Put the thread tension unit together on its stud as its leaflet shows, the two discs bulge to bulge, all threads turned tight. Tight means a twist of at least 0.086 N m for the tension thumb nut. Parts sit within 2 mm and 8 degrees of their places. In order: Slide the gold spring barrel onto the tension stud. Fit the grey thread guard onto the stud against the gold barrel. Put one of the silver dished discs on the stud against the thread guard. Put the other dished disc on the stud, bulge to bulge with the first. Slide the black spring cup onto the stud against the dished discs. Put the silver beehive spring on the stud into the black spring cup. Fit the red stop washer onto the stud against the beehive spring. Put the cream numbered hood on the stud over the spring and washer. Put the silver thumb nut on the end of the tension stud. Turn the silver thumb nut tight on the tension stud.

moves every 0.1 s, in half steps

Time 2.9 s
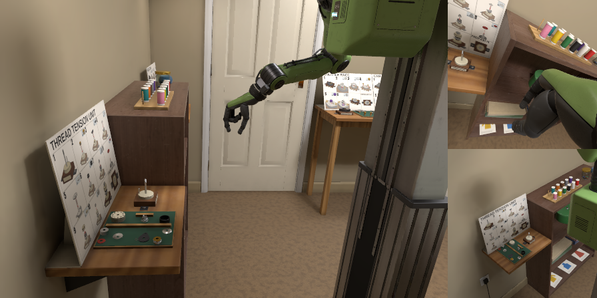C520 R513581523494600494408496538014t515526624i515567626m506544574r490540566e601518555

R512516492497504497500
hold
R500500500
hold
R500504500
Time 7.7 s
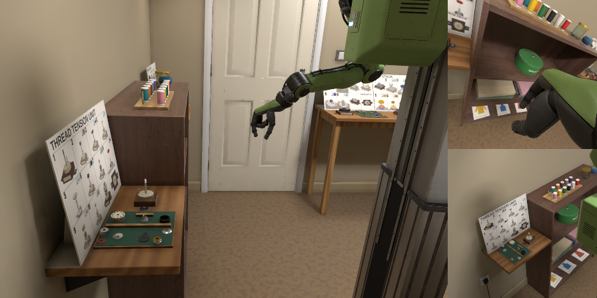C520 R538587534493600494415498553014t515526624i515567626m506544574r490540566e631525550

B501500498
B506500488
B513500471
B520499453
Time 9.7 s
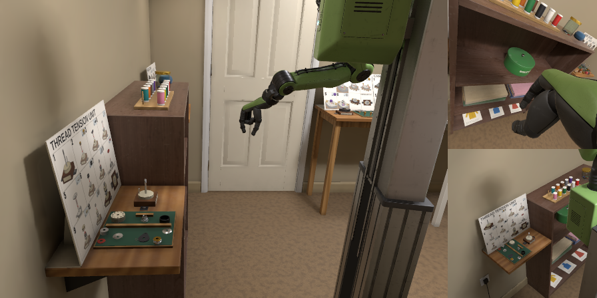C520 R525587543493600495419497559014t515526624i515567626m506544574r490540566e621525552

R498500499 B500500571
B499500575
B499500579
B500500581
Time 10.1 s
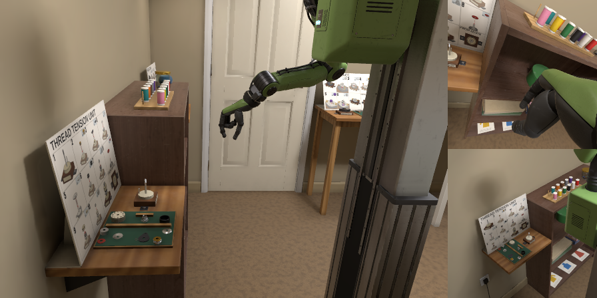C520 R507587527494600493408497539014t515526624i515567626m506544574r490540566e600526556

R501500498 B500500584
B500500585
B500500585
B500500584
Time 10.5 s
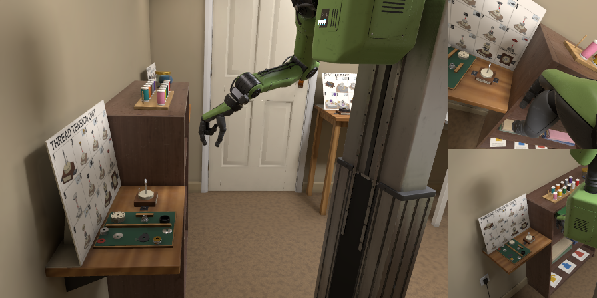C520 R493588507496600492402498518014t515526624i515567626m506544574r490540566e574526555

B499500582
B499500581
B500500577
B500500573
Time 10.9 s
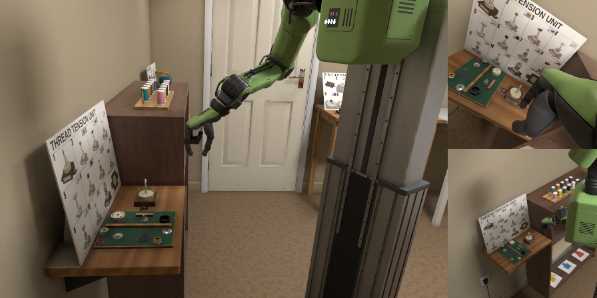C520 R483587480498600491400498492014t515526624i515567626m506544574r490540566e551526549

B500500567
B500500562
B500500556
B499500548
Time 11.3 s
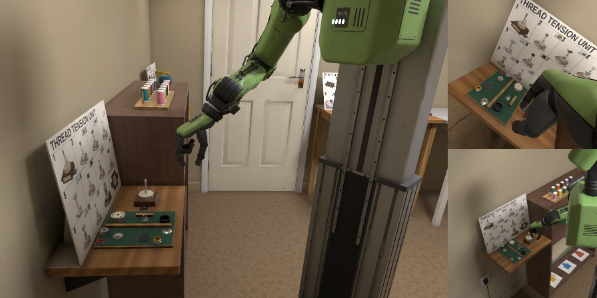C520 R480588460500600491403498474014t515526624i515567626m506544574r490540566e534526540

B499500541
B500500533
B500500525
R499500502 B500500517
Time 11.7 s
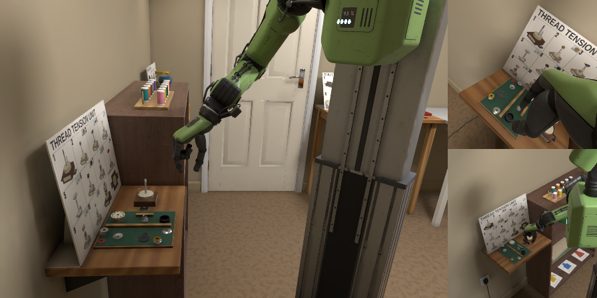C520 R480588451501600491406498465014t515526624i515567626m506544574r490540566e526526534

B500500508
hold
hold
R480508502501504503500 B500500500
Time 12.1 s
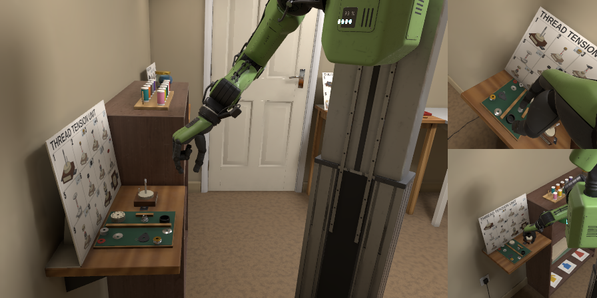C520 R480588450501600491406497465014t515526624i515567626m506544574r490540566e524525533

R456518505505508504500
R434526507506510507500
R420530509508512508500
R414530513508516508500
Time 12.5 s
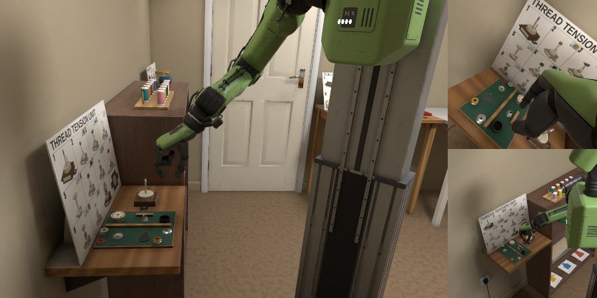C520 R465594452495600496404495472014t515526624i515567626m506544574r490540566e521529529

R418528515508516506500
R433520510507512505500
R449512507505508504500
R472504505
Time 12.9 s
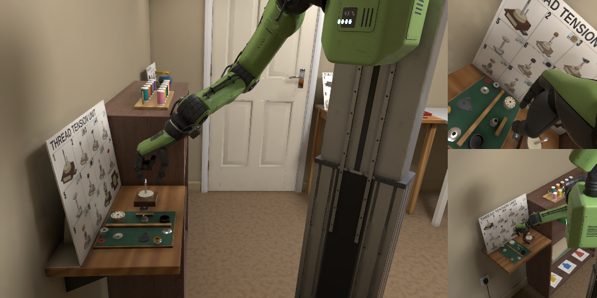C520 R452598455492600501402493480014t515526624i515567626m506544574r490540566e518534522

R490500502502502501500
hold
R500498500
hold
hold
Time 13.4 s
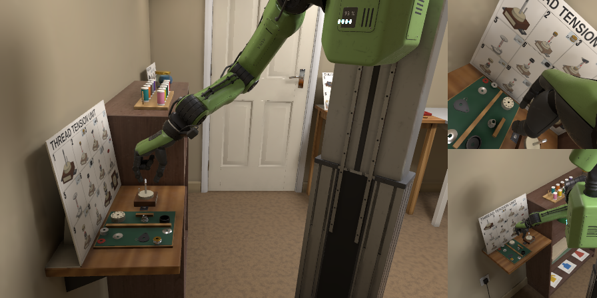C520 R452598455492600501402493480014t515526624i515567626m506544574r490540566e517534522

R505510483496498498500
R513520464495494496500
R519530445493492495500
R523538436494490493500
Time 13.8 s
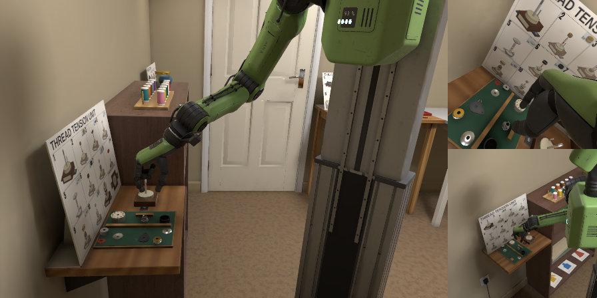C520 R455603446495600497403495476014t515526624i515567626m506544574r490540566e521541516

R524542432496488494500
R525540430496486494500
R524540432498486495500
R523538436498486495500
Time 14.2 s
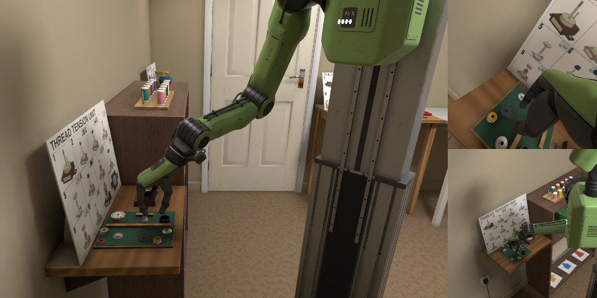C520 R460612432500600495406498467014t515526624i515567626m506544574r490540566e528550502

R520530448499488497500
R516520463499490497500
R508510482
R502504494
